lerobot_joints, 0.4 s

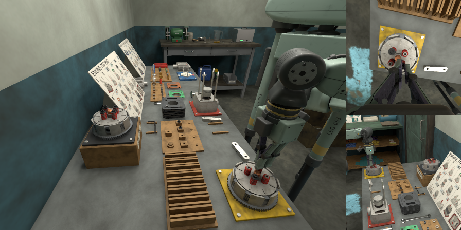R joints -80 100 67 139 -114 -97 -37, 511 40 103, 0 0 -100, -43 -90 0, 5. Torso joints 595. Base. Camera 903 116 431, -58 -64 -51, -75 67 1
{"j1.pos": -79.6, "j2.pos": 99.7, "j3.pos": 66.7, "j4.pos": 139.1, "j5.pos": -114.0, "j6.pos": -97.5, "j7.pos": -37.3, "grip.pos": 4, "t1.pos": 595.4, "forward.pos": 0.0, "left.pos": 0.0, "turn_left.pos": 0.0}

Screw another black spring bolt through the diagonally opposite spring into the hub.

{"j1.pos": -79.7, "j2.pos": 98.9, "j3.pos": 66.5, "j4.pos": 139.1, "j5.pos": -113.9, "j6.pos": -98.2, "j7.pos": 13.1, "grip.pos": 0, "t1.pos": 595.5, "forward.pos": 0.0, "left.pos": 0.0, "turn_left.pos": 0.0}
